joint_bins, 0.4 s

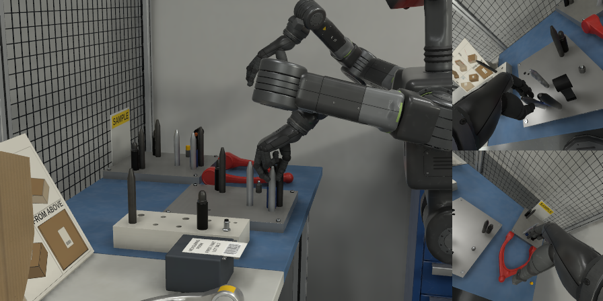R joints 102 60 -60 114 -101 100 -131, 453 -275 315, 0 0 -100, 100 -1 0, 96, tips 15 -12 123, 21 106 124, 4 106 125, -13 107 122, -28 104 102. L joints 109 15 -103 122 63 -92 118, 399 1 117, 1 -1 -100, -99 -17 -1, 10, tips 15 -33 124, 24 -58 125, 7 -59 125, -10 -43 56, -22 -42 51. Torso joints 253. Base. Camera 157 1599 562, 21 -95 -23, -98 -22 0

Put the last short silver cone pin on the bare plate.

128 128 128 128 128 128 128 255 128 128 128 128 128 128 128 128 128 128 128 128 128 128 128 128 128 128 128 128 128 128 44 128 142 132 130 119 130 128 119 131 128 128 128 128 128 128 128 128 128 128
